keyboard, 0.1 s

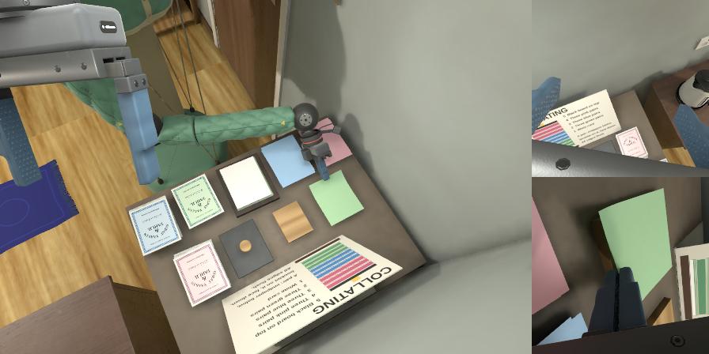R 213 1022 418, 37 63 -69, 29 -78 -55, 1. L -152 268 115, 11 69 -72, -98 21 6, 110. Base. Camera 1859, 2 93 38, 100 -2 0

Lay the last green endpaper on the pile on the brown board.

R> a1 x1
